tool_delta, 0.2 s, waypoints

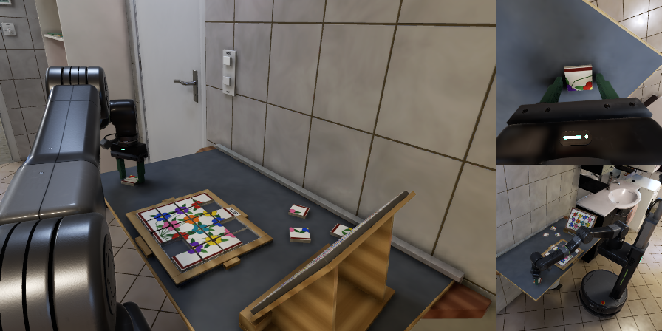R -375 469 950, 0 100 0, -94 0 34, 66. Base. Camera 500, 2 40 92, 100 -4 0

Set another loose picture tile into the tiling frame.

R500500500500500500482 B500500500
